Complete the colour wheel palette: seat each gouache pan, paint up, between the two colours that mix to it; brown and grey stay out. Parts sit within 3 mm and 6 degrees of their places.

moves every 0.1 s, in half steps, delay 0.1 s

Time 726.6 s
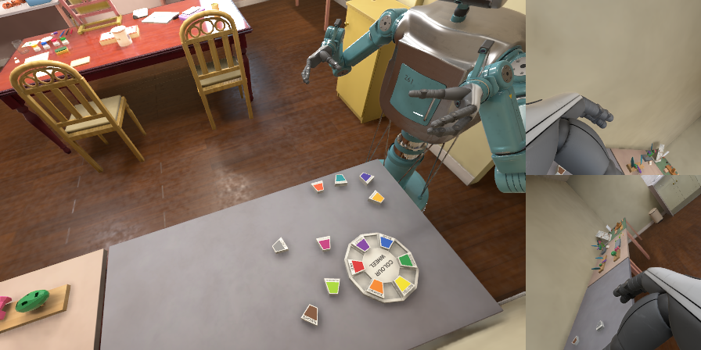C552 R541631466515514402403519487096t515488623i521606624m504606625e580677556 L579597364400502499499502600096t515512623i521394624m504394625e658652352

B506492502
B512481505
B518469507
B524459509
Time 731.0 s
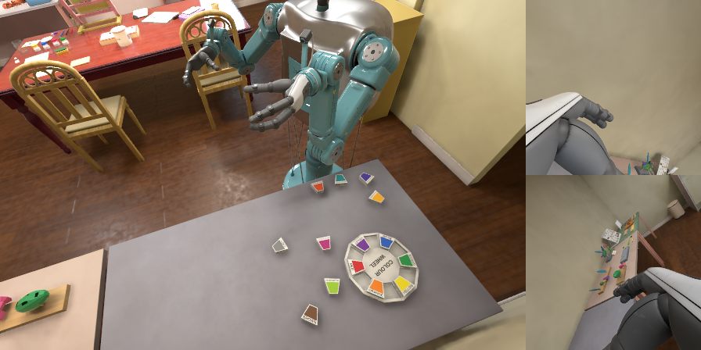C552 R433616456530514406406520473096t515488623i521606624m504606625e459660553 L486582361401502485485502599096t515512623i521394624m504394625e535655393

Li498500500m500515500
Li496500500m500547485
Li495500500m501555465
Lm502541453
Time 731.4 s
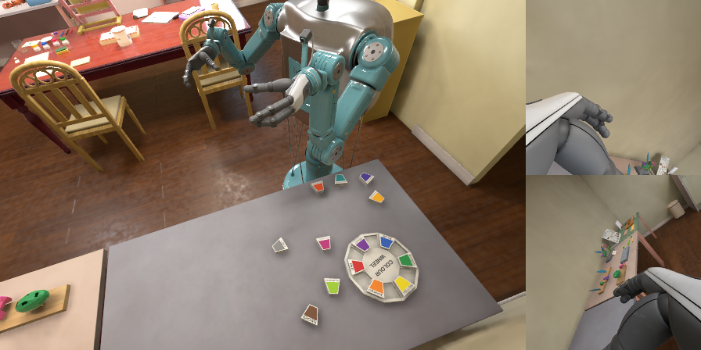C552 R433616456530514406406519473096t515488623i521606624m504606625e459660553 L486582361401502485485502599080t515512623i517394624m504439610e535655393

Li498500500m502517465
hold
Lm500501494
hold
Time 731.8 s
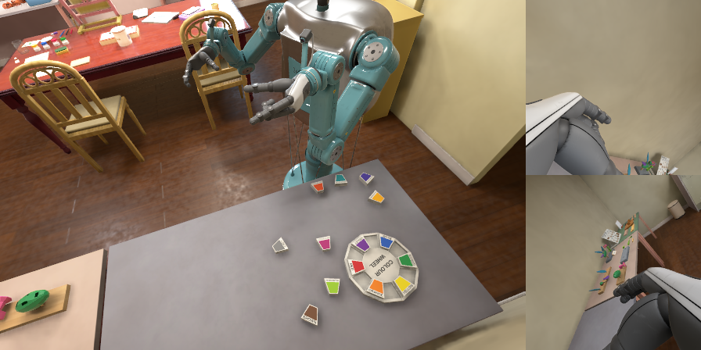C552 R433616456530514406406519473096t515488623i521606624m504606625e459660553 L486582361401502485485502599072t515512623i516395624m506456575e535655393

L502504501500504497500t500495501i500505501m500500499e511500488
L504510501500510493500t500489501i500511501e527498470
L509520502501518486500t500488501i500512501e548494453
L515528504503526480500t500487500i500513500e560492447
